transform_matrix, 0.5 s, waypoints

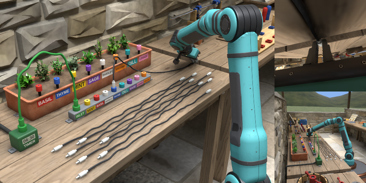R 678 -517 817, 4 -72 -69, 100 5 0, 12. Camera -297 969 1527, 61 -65 -46, -72 -69 1
matrix: -0.033 0.999 0.035 0.678 0.693 0.048 -0.719 -0.517 -0.720 0.001 -0.694 0.817; gripper: 0.012

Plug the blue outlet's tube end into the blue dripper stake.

matrix: -0.031 0.999 0.030 0.683 0.714 0.043 -0.698 -0.496 -0.699 0.000 -0.715 0.865; gripper: 0.000
